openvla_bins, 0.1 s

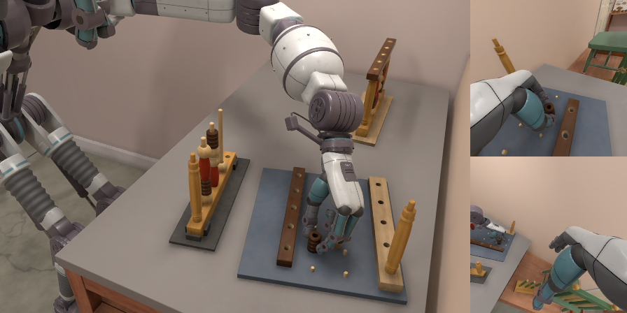R -195 -145 412, 0 82 57, 89 26 -38, 119, tips 21 -14 152, 30 130 154, 6 130 155. L 159 158 798, -34 86 38, -46 -51 73, 10, tips 22 -37 153, 23 -81 155, 9 -54 93. Base. Camera 627, 0 -82 -57

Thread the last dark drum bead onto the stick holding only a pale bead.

128 128 128 128 128 128 255 128 128 128 128 128 128 128 128 128 128 126 127 128 128 128 16 128 128 128 128 128 128 128 128 128 128 128 128
